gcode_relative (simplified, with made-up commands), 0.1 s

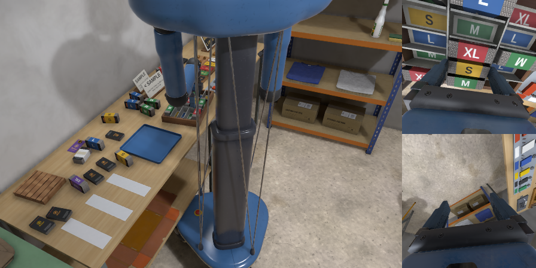R 396 -331 251, 30 -11 -95, 78 60 18, 94. L 417 91 64, 0 0 -100, 91 -41 0, 94. Base. Camera -1069 241 1040, 77 -9 -63, -14 -99 -3

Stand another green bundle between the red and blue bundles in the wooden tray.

T2 G91 G1 X1.8 Y5.6 Z10.2 A-0.1 B0.0 C1.0 S94.0
